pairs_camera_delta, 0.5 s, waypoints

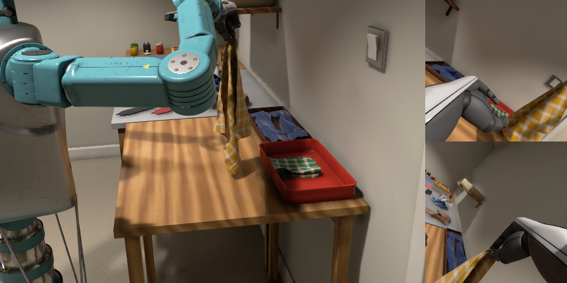R 50 -267 1232, 30 64 71, 45 -75 48, 0, tips 13 41 125, 16 52 126, 6 45 63. L -38 -132 1429, 60 43 -67, -80 25 -55, 18, tips 15 -24 124, 15 -70 125, 7 -44 74. Base. Camera 603, -3 -93 -37

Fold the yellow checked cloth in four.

R: position x=-8 y=+1 z=-6 rotation rx=-0.3 ry=+12.4 rz=+6.4 grip=+1 thumb thumb_x=+3 thumb_y=+13 thumb_z=-4 index index_x=+2 index_y=-13 index_z=-5 middle middle_x=+0 middle_y=+0 middle_z=+0 | L: position x=-5 y=+6 z=-9 rotation rx=-1.3 ry=-2.0 rz=-1.9 grip=+1 thumb thumb_x=+0 thumb_y=+0 thumb_z=+0 index index_x=+0 index_y=+0 index_z=+0 middle middle_x=+0 middle_y=+0 middle_z=+0 | base forward=+0 left=+0 turn_left=+0.0
